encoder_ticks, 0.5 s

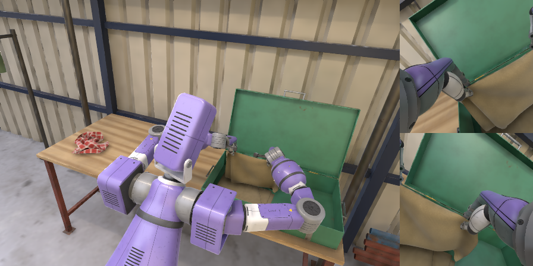R joints 122 68 -76 108 55 -55 52, 638 -280 198, 35 10 -93, 94 -2 35, 2, tips 15 33 124, 21 50 126, 3 50 126, -13 48 122. L joints 132 13 -89 93 40 -77 86, 643 -84 199, 34 -12 -93, -94 2 -35, 2, tips 16 -33 124, 21 -50 126, 3 -50 126, -13 -49 122. Torso joints 266. Base. Camera -498 -365 947, 81 34 -48, 41 -91 4
3436,2822,1186,3278,2669,1426,2634,2,15,33,124,21,50,126,3,50,126,-13,48,122,3555,2196,1038,3107,2508,1172,3021,2,16,-33,124,21,-50,126,3,-50,126,-13,-49,122,266,0,0,2048

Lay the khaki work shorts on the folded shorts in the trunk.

3417,2873,1185,3360,2682,1393,2659,0,21,75,102,17,23,110,5,37,118,-13,47,122,3549,2210,1028,3190,2534,1121,3069,0,21,-76,101,18,-23,111,6,-36,118,-13,-47,122,264,0,0,2048
